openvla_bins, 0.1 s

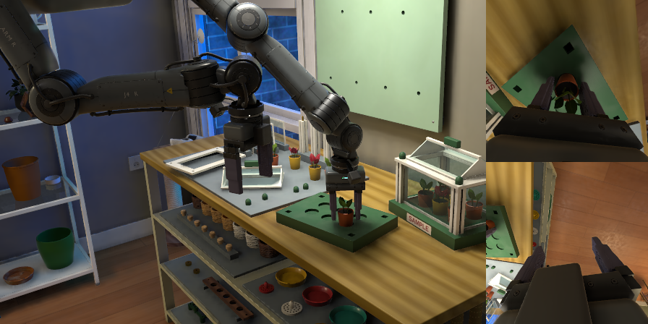R 16 33 1077, 7 94 32, -59 30 -75, 94. L 262 132 1367, 8 94 32, -99 4 13, 49. Base. Camera 643, -7 -94 -32

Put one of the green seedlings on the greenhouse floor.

128 128 128 128 128 128 255 128 128 128 128 128 128 149 128 128 128
